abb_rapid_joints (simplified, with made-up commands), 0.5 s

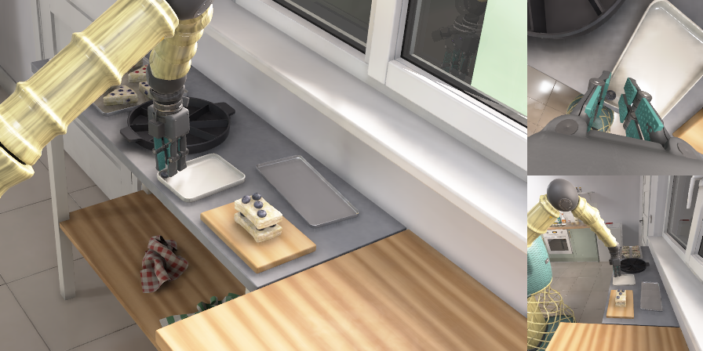R joints 128 12 35 106 -57 -41 -123, 713 -23 38, 6 2 -100, 9 -100 -1, 25. Torso joints 613. Base. Camera -396 -1335 1105, 62 57 -54, 70 -71 5
MoveAbsJ [127.8,12.0,34.7,106.3,-57.4,-41.2,-123.1], v10, fine, tool0;
g_MoveTo 25.3;
Set_torso [612.9];
Set_base [0.0,0.0,0.0];

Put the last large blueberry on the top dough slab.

MoveAbsJ [128.0,13.4,33.5,107.0,-58.1,-40.7,-124.1], v40, fine, tool0;
